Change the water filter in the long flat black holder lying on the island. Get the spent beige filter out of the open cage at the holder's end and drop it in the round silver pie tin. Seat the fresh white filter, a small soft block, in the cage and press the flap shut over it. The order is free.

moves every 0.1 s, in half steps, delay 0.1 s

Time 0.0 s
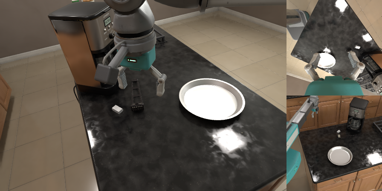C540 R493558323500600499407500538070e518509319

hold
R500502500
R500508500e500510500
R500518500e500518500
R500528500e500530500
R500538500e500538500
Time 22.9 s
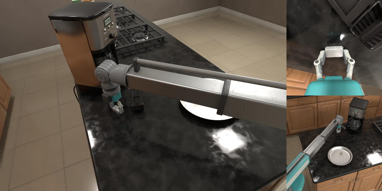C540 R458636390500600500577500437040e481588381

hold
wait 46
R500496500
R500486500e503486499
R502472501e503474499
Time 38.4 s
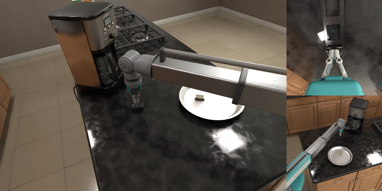C540 R480631396500600500599500511000e502583385

hold
hold
hold
hold
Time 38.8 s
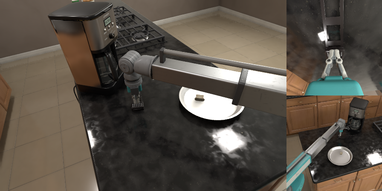C540 R480632396500600500599500511000e502583385

hold
R501502498
R501504498
R501504498
R501504498
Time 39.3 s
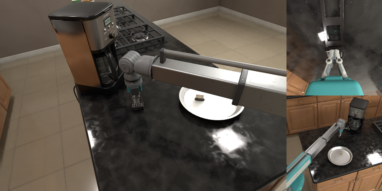C540 R480632396500600500599500511000e502584385

hold
hold
hold
R501496498e501494498
R501482498e501480498
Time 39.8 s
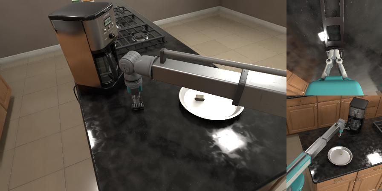C540 R480632396500600500599500511000e502584385

R501462498e501464498
R501446498e500454500
R500444500e500454500
R499446502e500456500
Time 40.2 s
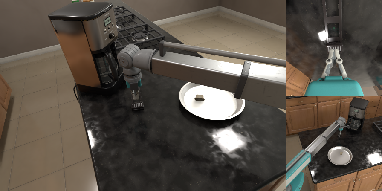C540 R480625396500600500599500511000e502577385

R500454500e500456500
R500470500e500470500
hold
hold
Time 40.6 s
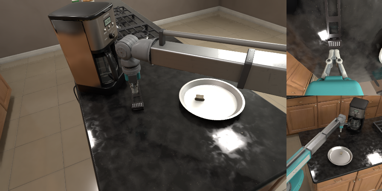C540 R480617396500600500599500511000e502568385

hold
hold
R511498494500500500540
R524500487500500500540
R533498480500500500540
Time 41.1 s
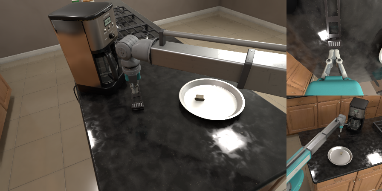C540 R481617395500600500599500511000e504568383

R536500479500500500540
R538500480500500500540
R539500478500500500540
R539498478500500500540
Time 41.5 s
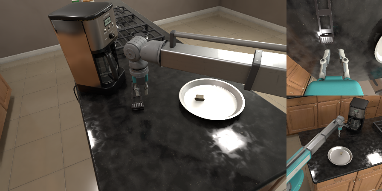C540 R488617392500600500599500510026e510568380

R536498479500500500535
R530500483
R521500488
R511500494
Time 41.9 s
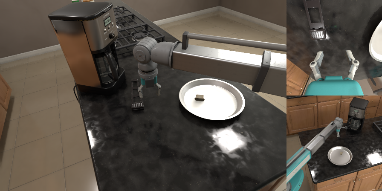C540 R496617387500600500599500510060e518568376

hold
hold
hold
hold
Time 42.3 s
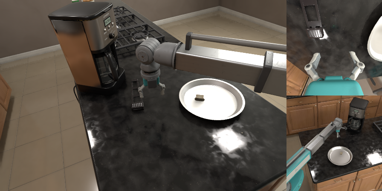C540 R497617387500600500599500510069e520568375

hold
hold
hold
hold
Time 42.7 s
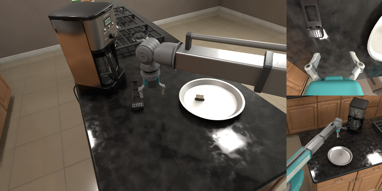C540 R497617387500600500599500510069e520568375

hold
hold
hold
hold
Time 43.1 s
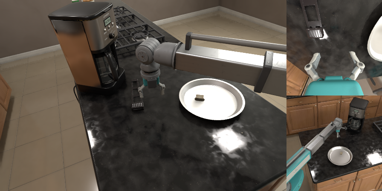C540 R497617387500600500599500510069e520568375

done
